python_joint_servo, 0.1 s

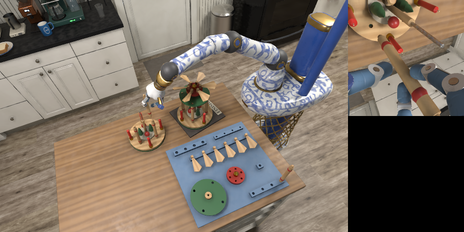R joints 8 52 31 48 -49 65 55, 773 -31 228, 44 -29 -85, 70 -48 53, 22, tips 0 -27 146, 14 6 148, -14 5 148. Torso joints 571. Base. Camera 849 709 1033, -16 -59 -79, -93 36 -8
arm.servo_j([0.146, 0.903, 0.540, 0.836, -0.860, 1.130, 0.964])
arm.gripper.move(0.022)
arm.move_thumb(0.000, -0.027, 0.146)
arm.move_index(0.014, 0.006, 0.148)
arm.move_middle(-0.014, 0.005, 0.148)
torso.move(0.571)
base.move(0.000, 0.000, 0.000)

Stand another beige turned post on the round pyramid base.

arm.servo_j([0.161, 0.933, 0.496, 0.932, -0.885, 1.009, 1.036])
arm.gripper.move(0.007)
arm.move_thumb(0.000, -0.026, 0.146)
arm.move_index(0.006, 0.004, 0.145)
arm.move_middle(-0.005, 0.004, 0.145)
